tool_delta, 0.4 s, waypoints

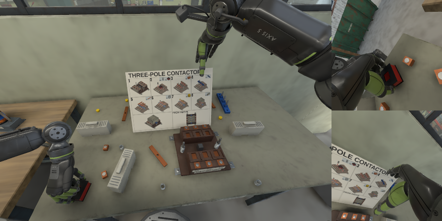R 134 210 466, 0 100 0, 9 0 100, 96, tips 15 -12 123, 21 106 124, 4 106 125, -13 107 122, -28 104 102. L -315 508 123, 25 97 -3, 12 0 99, 30, tips 16 -17 124, 16 -80 126, 6 -44 68, -10 -40 60, -21 -40 55. Base. Camera 535, 0 70 72, 100 0 0

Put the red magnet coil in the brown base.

R500500500500500500500 L483521473498500490485t501479496i502521497m500500496r500499496l500499497
